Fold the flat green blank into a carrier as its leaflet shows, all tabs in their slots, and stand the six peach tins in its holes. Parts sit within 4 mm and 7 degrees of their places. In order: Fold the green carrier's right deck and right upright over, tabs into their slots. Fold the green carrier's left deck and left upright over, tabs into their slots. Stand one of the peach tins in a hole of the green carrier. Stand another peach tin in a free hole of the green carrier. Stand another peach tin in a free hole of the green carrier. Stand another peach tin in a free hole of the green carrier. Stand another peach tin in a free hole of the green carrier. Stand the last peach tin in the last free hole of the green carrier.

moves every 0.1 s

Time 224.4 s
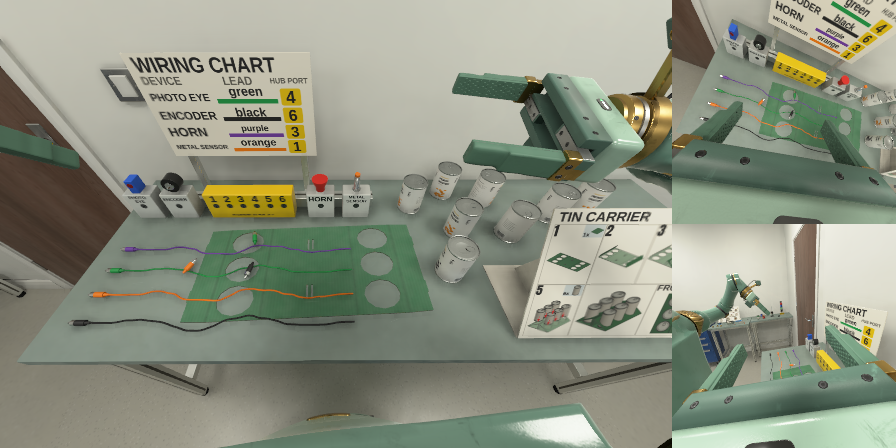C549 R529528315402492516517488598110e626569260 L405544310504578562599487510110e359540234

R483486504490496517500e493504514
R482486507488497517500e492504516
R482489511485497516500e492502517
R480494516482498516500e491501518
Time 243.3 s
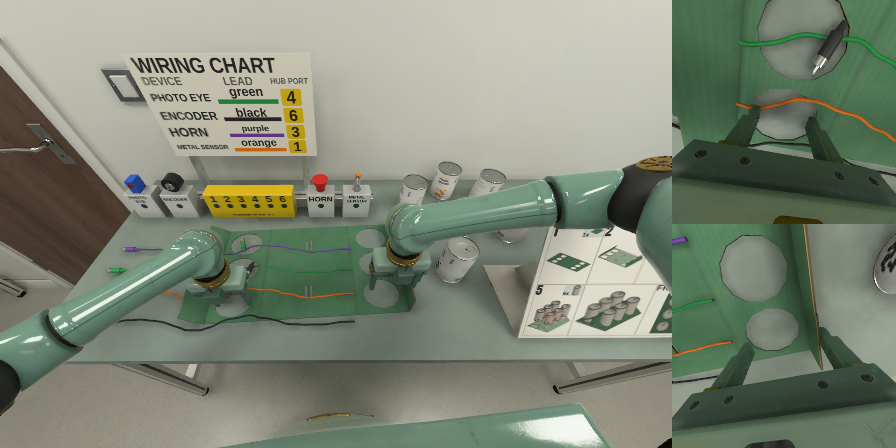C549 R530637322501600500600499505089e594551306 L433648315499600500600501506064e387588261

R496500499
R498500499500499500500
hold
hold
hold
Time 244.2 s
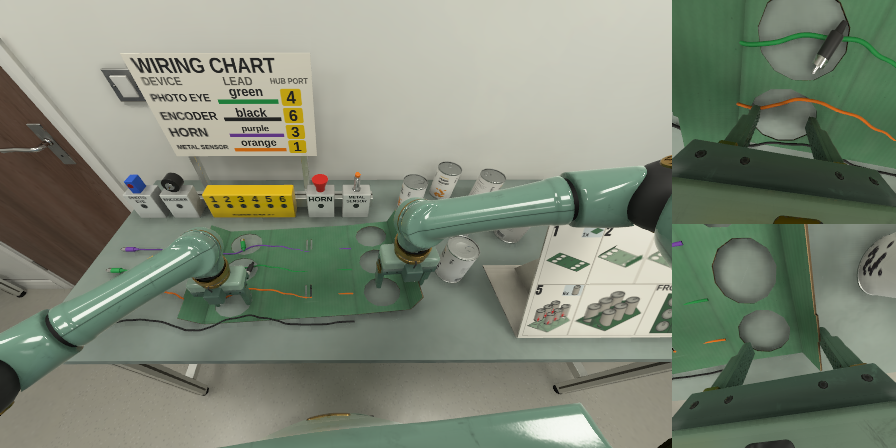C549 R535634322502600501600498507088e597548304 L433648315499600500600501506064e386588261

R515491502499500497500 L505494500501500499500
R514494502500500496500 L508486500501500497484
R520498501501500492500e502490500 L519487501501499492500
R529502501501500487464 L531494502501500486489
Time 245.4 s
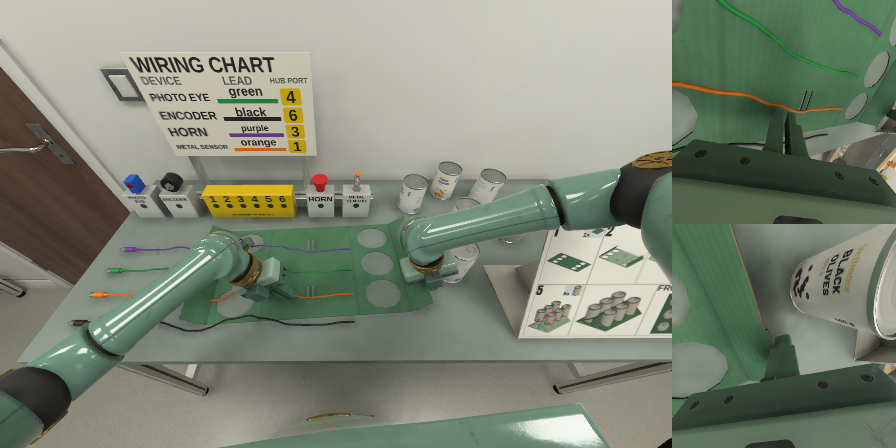C549 R557643324537593502593463506000e593549306 L470644317552586503585448506005e397598259

R482490498499500511500 L515510501500500495500
R482489498499500516500 L507511499
R483487498499500518500 L502506499
R483484498499500519514
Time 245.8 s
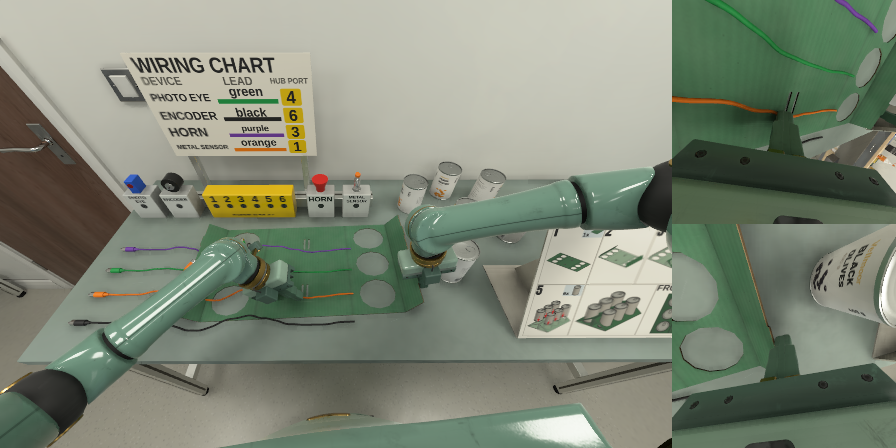C549 R549638323516599501598484506000e600547302 L474647318556583504583444505000e400600259

R482477499498500518509 L501505499
R481472499498500515523
R478472498499500513500
R476474498499500512529
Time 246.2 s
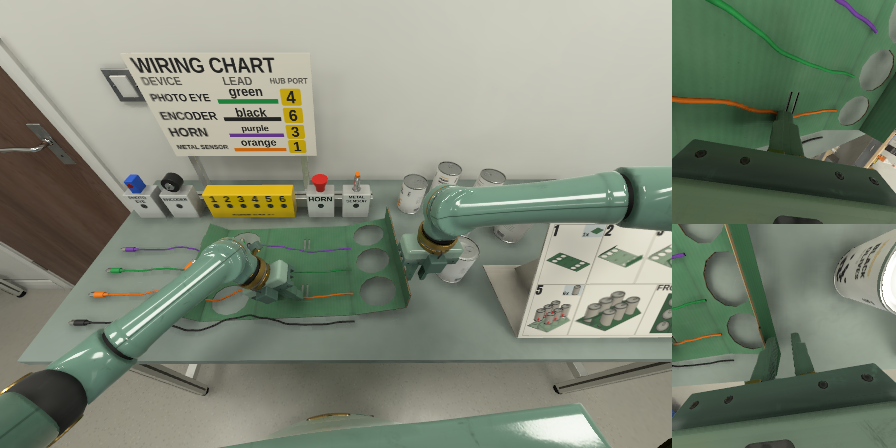C549 R541626323492600500599508507023e607544297 L474647318556583504583444505000e400600259

R472477498499500509500
R469481498500500507510
R466486497500499505500
R465492497499499503506e479494516
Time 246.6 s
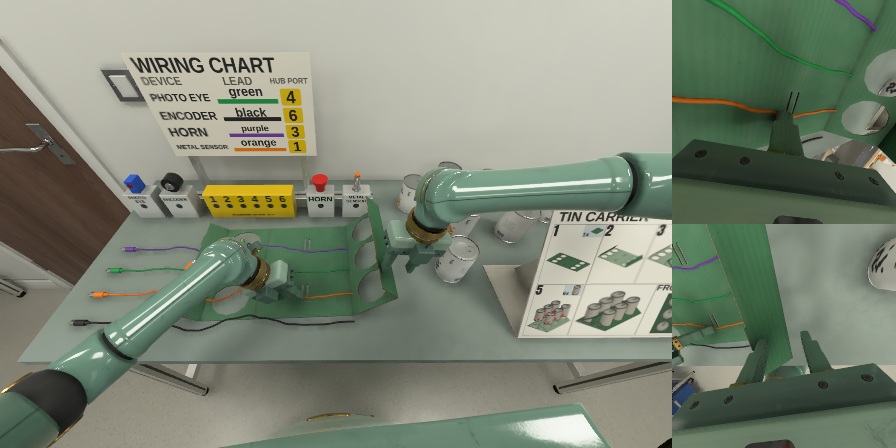C549 R528617322481598499598519507046e604542300 L474647318556583504583444505000e400600259

R465498497
R465502497500500499500
R466505497500500497500
R467507497500500496500
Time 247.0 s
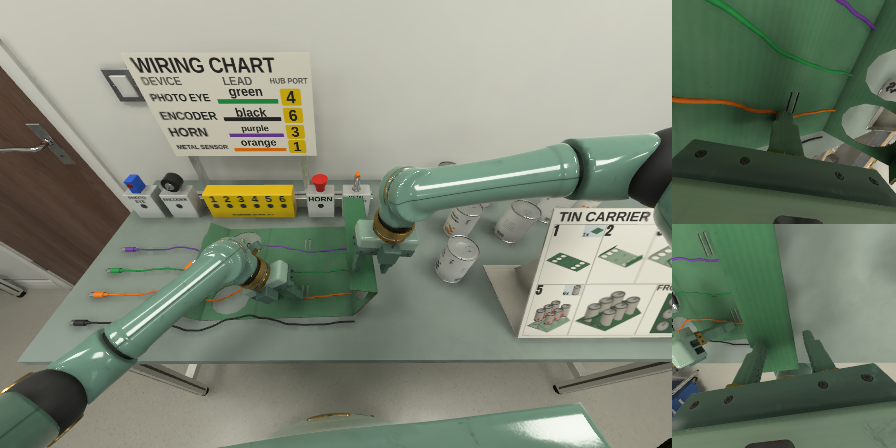C549 R513617321482598499598518506052e590541308 L474647318556583503583444505000e400600259

R469510497500500496500
R472511498500499495491
R474511498501499494500
R475512498501500493487 L499503499
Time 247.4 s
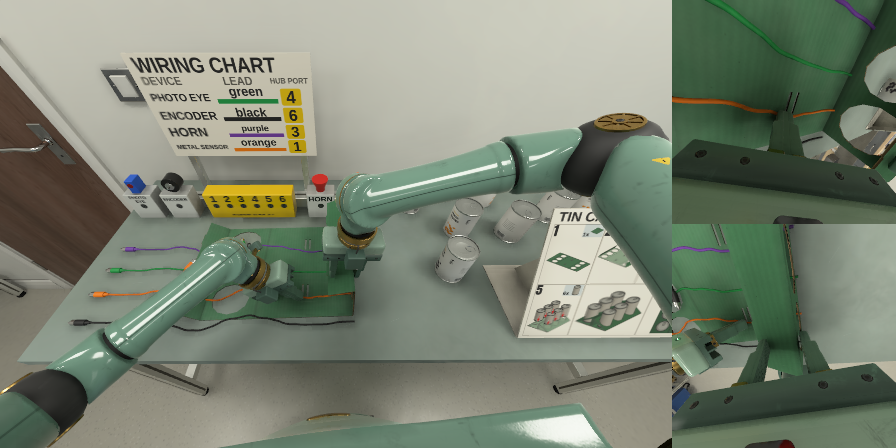C549 R500620320488599499599512507043e574542314 L474647318556583504583444505000e400600259

R477515499501500492500 L492495498
R478517499501500492490 L481487497
R481519499501500494490 L465485497
R484519498501500496497 L455488498
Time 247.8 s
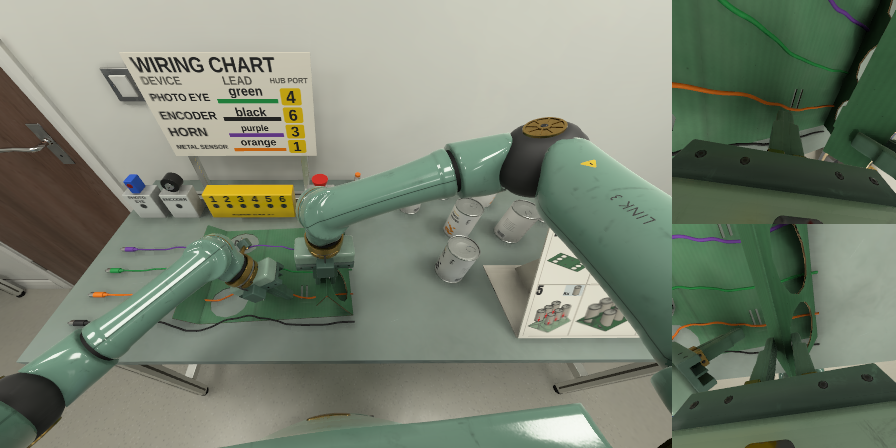C549 R490627319498600500600502507022e558544315 L466643317555583504583445506000e394597256

R488518499 L454491501500500503500
R491514500500500499490 L457492504500500507500
R496509500500500500490 L463493508499500512500
R499504500501500501493 L467494512498500517500
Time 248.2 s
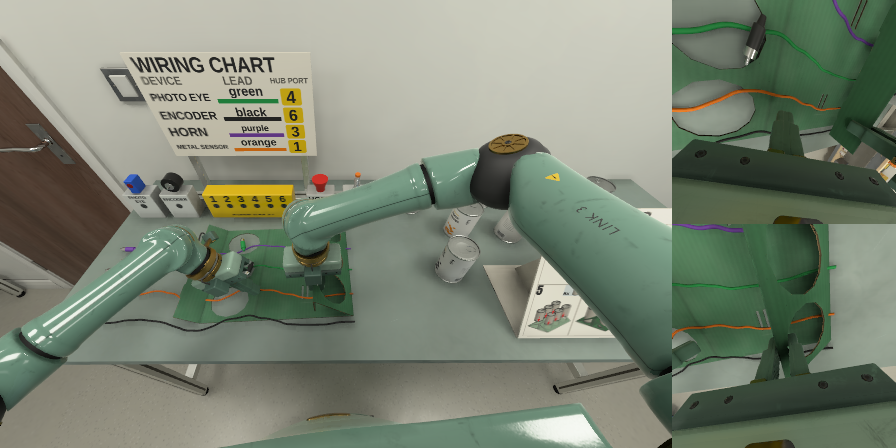C549 R485632319500600499600500507013e552549314 L447639319547588504588453506000e384589255

R498505500500500504493 L469494514498500519500e500487519
R496508500500500508494 L470493515499500518500
R495511499500500508500 L469492515499500519500
R495512499500500506500 L469492515499500519500
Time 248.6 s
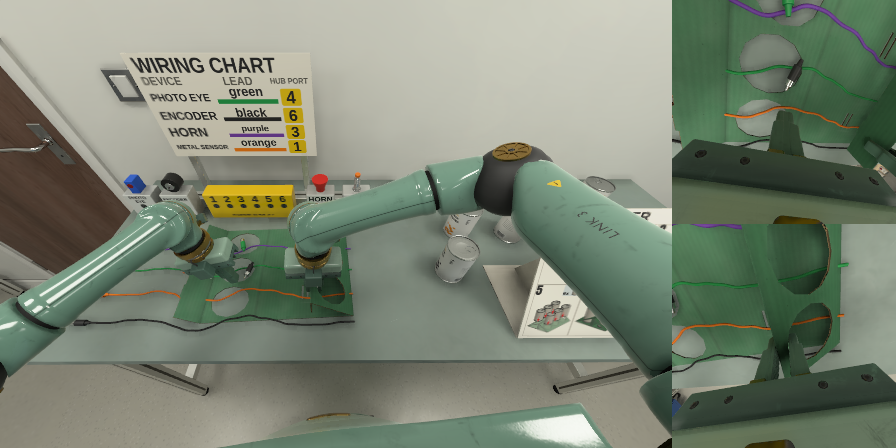C549 R483634319492600500599508507014e554552314 L433636325521598502598479507000e384583263

R497511500 L469492516499500519500
R499509500 L470492515499500518500
R500506500 L476492512499500515500
R500504500499500501500 L483494508499500512500
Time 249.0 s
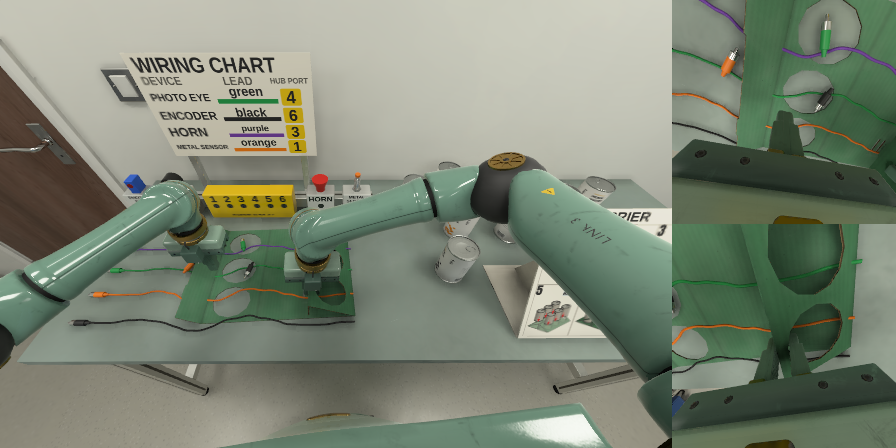C549 R482637319490600500599510507015e554555314 L420633332495600500600505507000e385578270

L490497504
R501502500 L496499502500500502500
R501502500500501501500
hold
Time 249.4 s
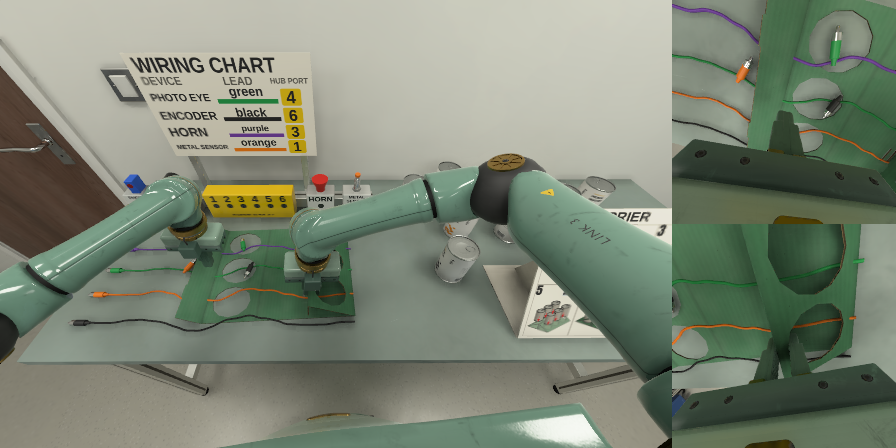C549 R482638319489599499599511507015e554555314 L417632333489599499599511507000e386577271

hold
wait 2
R501504500
R500506500
R500507500
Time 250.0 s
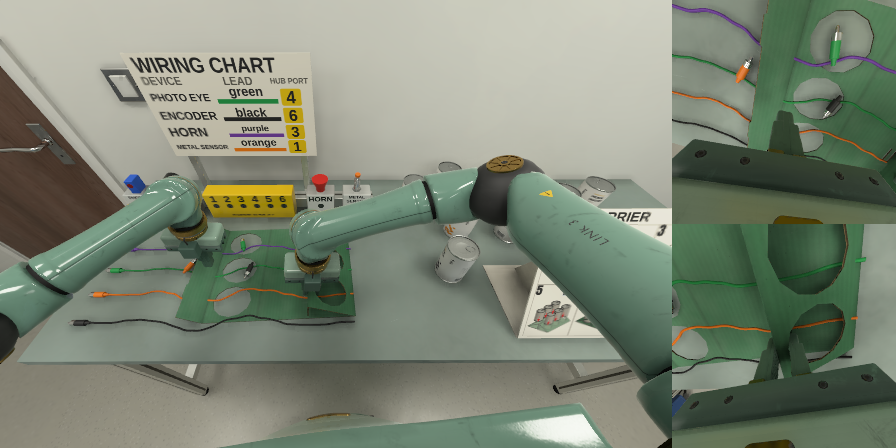C549 R481639319489599499599511507015e554556313 L417632333489599500599511507000e386577272

R500507500
hold
hold
L500500500
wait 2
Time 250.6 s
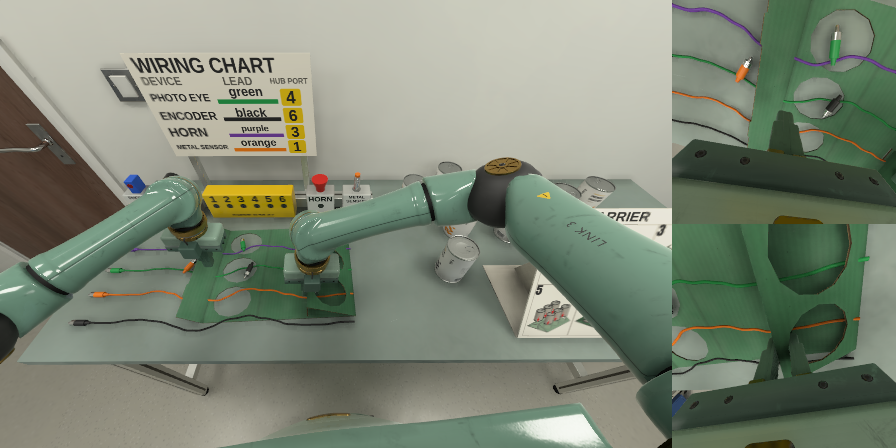C549 R481639319489599499599511507016e554556313 L417632333489599500599511507000e386577272

R500504500500500499500
R500503500500500498500
R500503500501500496500
R500503500501500494500
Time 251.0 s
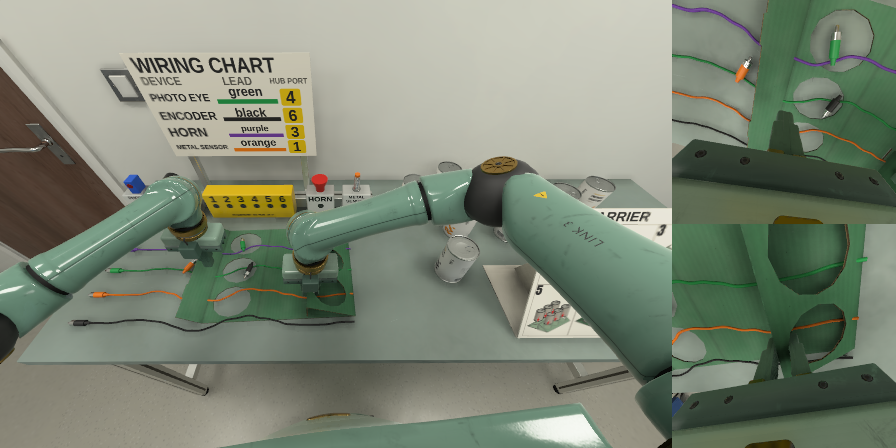C549 R481639319492600499599508507016e552556313 L417632333489599500599511507000e386577272

R501502500501500493500
R502502500501500492500
R502502501501500493500
R501500501501500494500
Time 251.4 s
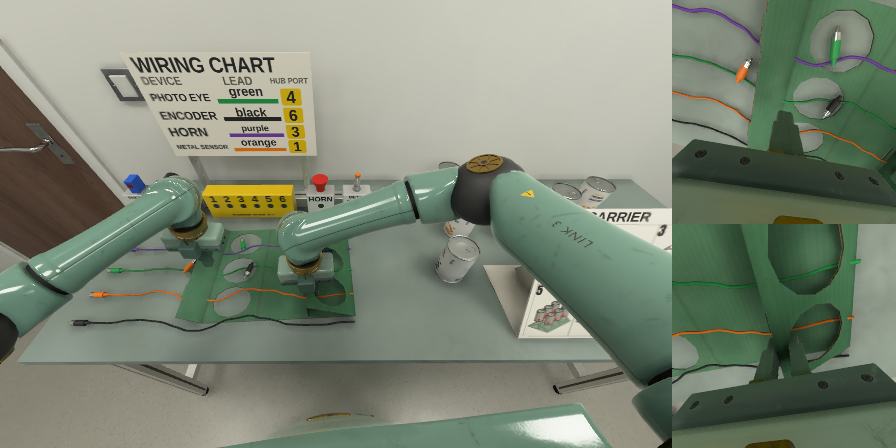C549 R481639319501600500600499507015e547555313 L417632333489599500599511507000e386577271

R502500500501500494500
R502501500501500493500
R502501500501500493500
R503501500501500493500
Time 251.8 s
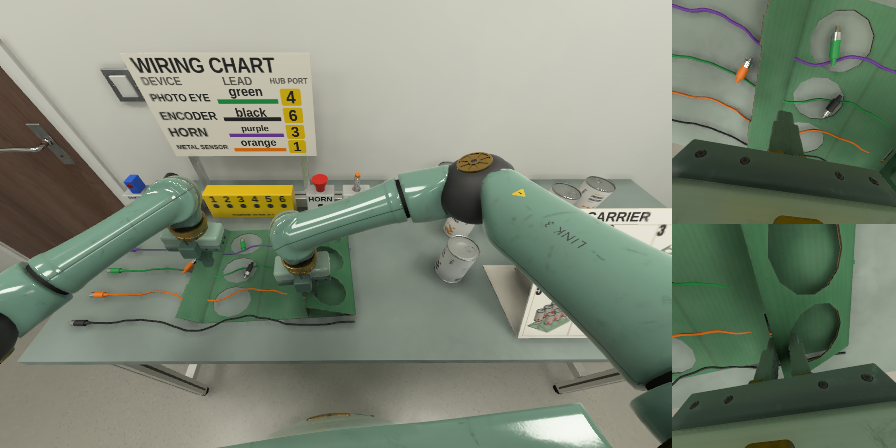C549 R481639319506600500600494507015e543554313 L417632333489599500599511507000e386577272

R503502501501500492500
R503504501
R502506500501500502500
R501507500500500509500e517505502
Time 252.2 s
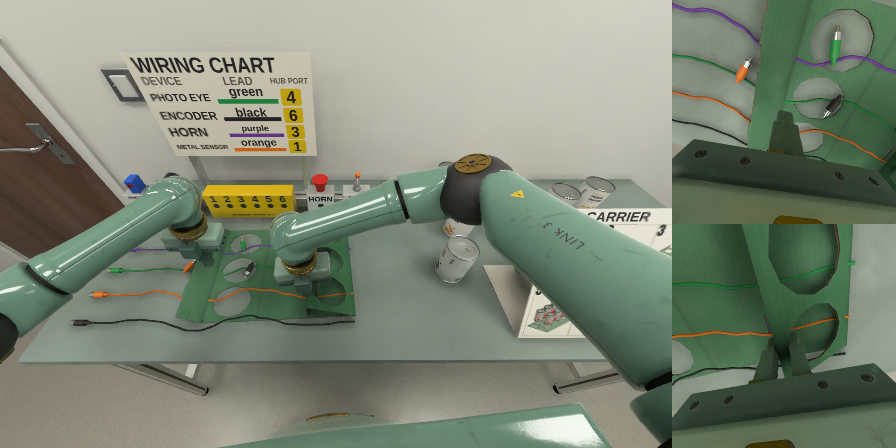C549 R481640319504600500600496507016e543554313 L417632333489599500599511507000e386577272

R500505500500500507500
R501504500
hold
hold
hold
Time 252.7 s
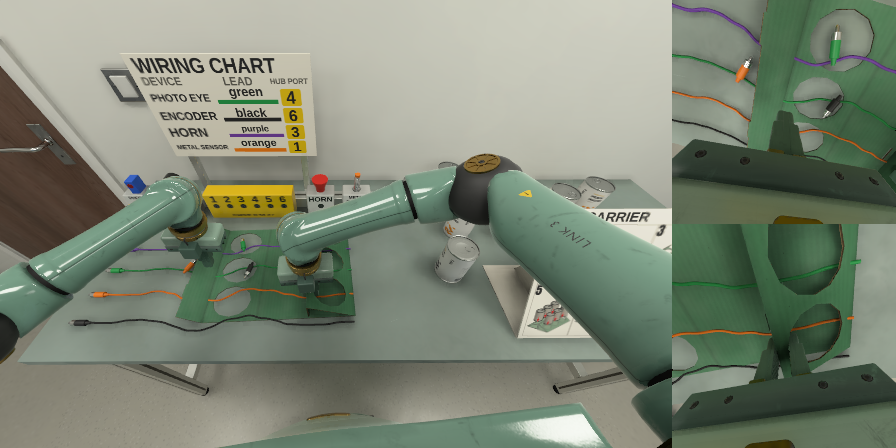C549 R481640319500600500600500507015e546554313 L417632333489599500599511507000e386577272

R500502500500500500515 L485501502500500505500
R500500500 L468502505499501510500
R500495500 L456503507499501514500
R500487500 L454505508499500516500
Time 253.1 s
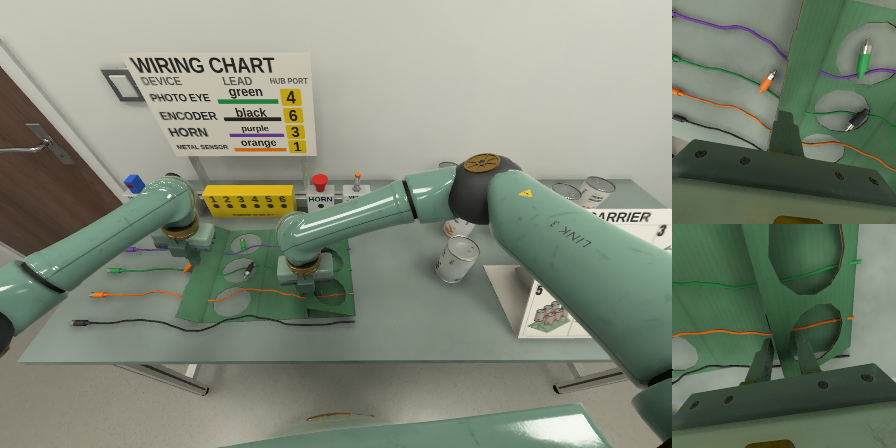C549 R481639319501600500600500507030e547554313 L405633335476597499597524506000e385576271

R500479500 L469515505499500512500
R500475500501499501500 L488524502500501508500
R500482502505494502500 L497524500501500505500
R500492504509488503493 L501517499501500503500
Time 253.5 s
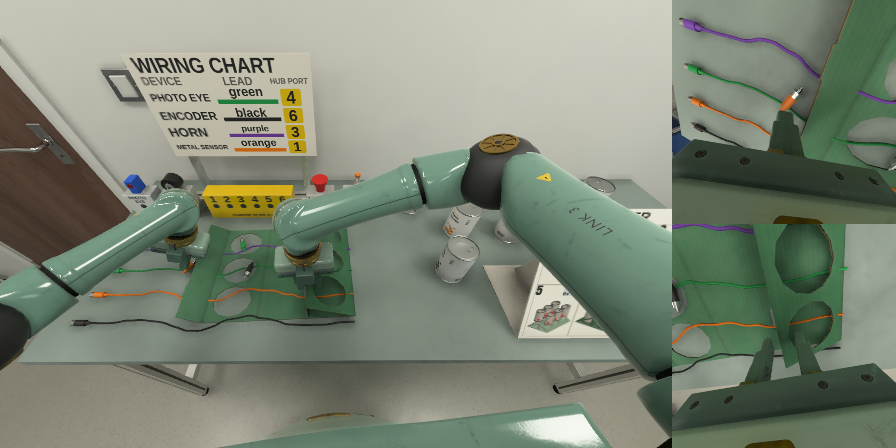C549 R481631319499600503599501511030e549548314 L397641336464593498593537506000e388579272

R499496504511486503500 L501509499
R498496504512485504493
R498497504511485504500
R498497504511486504494
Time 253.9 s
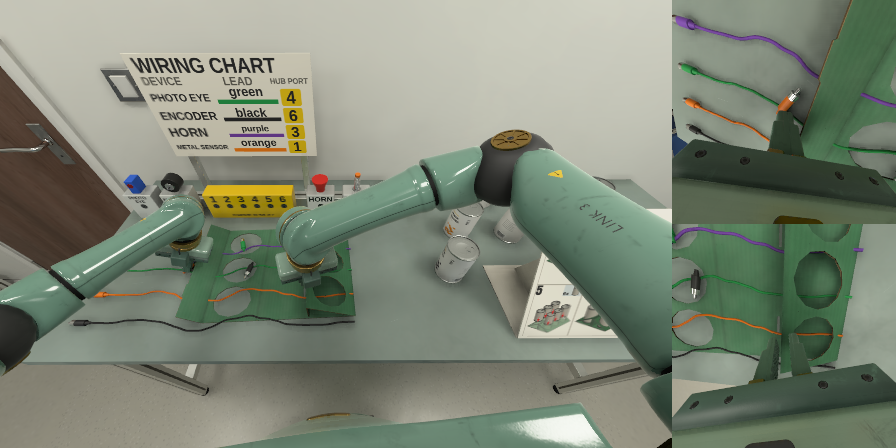C549 R480629321491598519594502533016e552547315 L397644336462593498592538505000e389580272

R498497504512486504500
R498497503512486504490
R498498502511486506500
R498499501511487508500
